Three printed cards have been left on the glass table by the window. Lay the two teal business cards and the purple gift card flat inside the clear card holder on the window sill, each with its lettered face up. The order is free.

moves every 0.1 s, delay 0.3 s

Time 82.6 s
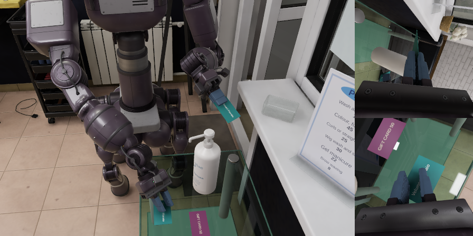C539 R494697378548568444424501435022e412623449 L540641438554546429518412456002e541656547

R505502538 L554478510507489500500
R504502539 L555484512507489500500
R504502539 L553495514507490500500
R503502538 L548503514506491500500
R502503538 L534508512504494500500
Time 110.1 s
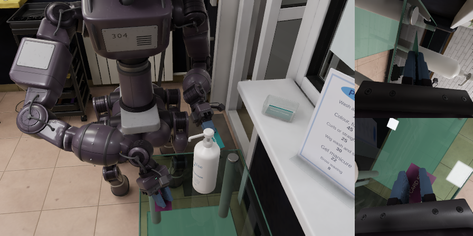C539 R493698383542581459429500429021e389646421 L533686448534541415516409462002e531676573

R506505535
R506505536
R505505537
R504506537
R503506536
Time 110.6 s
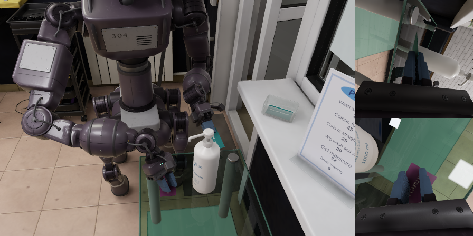C539 R496698398542581458429501429021e390651424 L533686448534541415516409462002e531676573

R502506537
R501506537
R499506535e502515513
R498506532
R498507528
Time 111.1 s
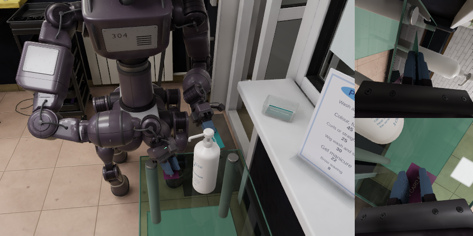C539 R498697417543580458429501429021e391658429 L533686448534541415516409462002e531676573

R498507523
R498507516
R498506510
R498501505
R499494503
